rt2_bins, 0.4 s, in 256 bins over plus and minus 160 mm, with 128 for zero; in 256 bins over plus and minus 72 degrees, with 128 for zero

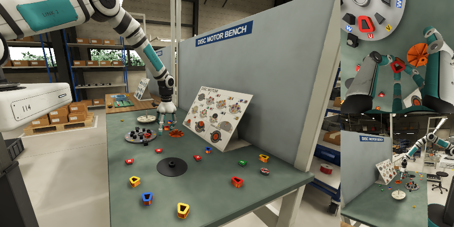R 573 331 71, 0 -1 -100, 97 -23 0, 31, tips 0 -23 146, 89 -29 145, 14 20 146, -13 19 146, -92 -30 145. Base. Camera 441 -465 389, 18 94 -28, 98 -19 -1

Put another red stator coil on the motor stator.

0 70 177 127 128 128 205 229 128 128 128 128 128 128 128 128 128 128 128 128 130 129 128 128 128 128
